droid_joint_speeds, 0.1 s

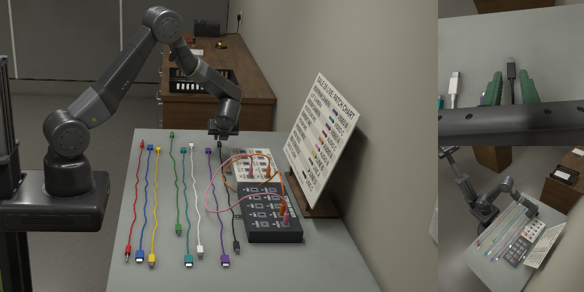R joints -24 51 75 60 50 75, 560 349 913, 0 73 -69, 100 0 0, 25. Torso joints 475. Base. Camera 369 -1478 1664, 9 91 -39, 100 -8 6

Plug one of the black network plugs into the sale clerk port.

[-0.01, 0.02, -0.01, 0.01, -0.02, -0.01, 0.77, 0.000, 0.000, 0.000, 0.00]
